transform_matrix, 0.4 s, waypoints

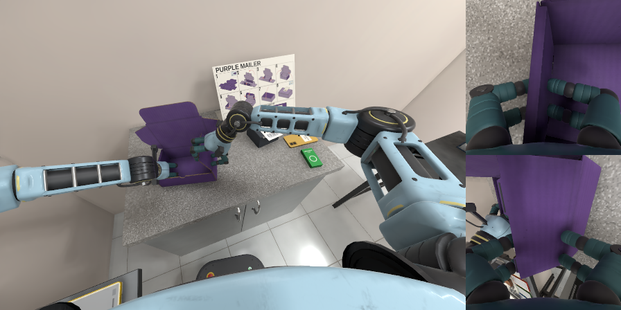R 466 34 117, 5 57 -82, -7 -82 -57, 42, tips 19 -29 113, 19 29 113, -19 29 113, -19 -29 113. L 512 213 8, 52 6 -85, -3 -100 -9, 3, tips 19 10 106, 19 -9 108, -19 -8 108, -19 11 103. Base. Camera 125 -15 566, 60 -10 -79, -16 -99 0
right matrix: 0.996 -0.073 0.048 0.466 -0.088 -0.819 0.567 0.034 -0.002 -0.569 -0.823 0.117; gripper: 0.042; thumb: 0.019 -0.029 0.113; index: 0.019 0.029 0.113; middle: -0.019 0.029 0.113; ring: -0.019 -0.029 0.113
left matrix: 0.856 -0.028 0.516 0.512 -0.069 -0.996 0.061 0.213 0.512 -0.087 -0.854 0.008; gripper: 0.003; thumb: 0.019 0.010 0.106; index: 0.019 -0.009 0.108; middle: -0.019 -0.008 0.108; ring: -0.019 0.011 0.103
base: 0.000 0.000 0.000

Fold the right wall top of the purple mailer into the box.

right matrix: 0.995 -0.086 0.051 0.469 -0.100 -0.847 0.522 0.044 -0.002 -0.525 -0.851 0.107; gripper: 0.041; thumb: 0.018 -0.028 0.113; index: 0.019 0.028 0.112; middle: -0.019 0.029 0.112
left matrix: 0.856 -0.026 0.517 0.514 -0.069 -0.996 0.063 0.219 0.513 -0.090 -0.854 0.007; gripper: 0.000; thumb: 0.019 -0.001 0.098; index: 0.019 0.010 0.090; middle: -0.019 0.009 0.090; ring: -0.019 0.005 0.099
base: 0.000 0.000 0.001
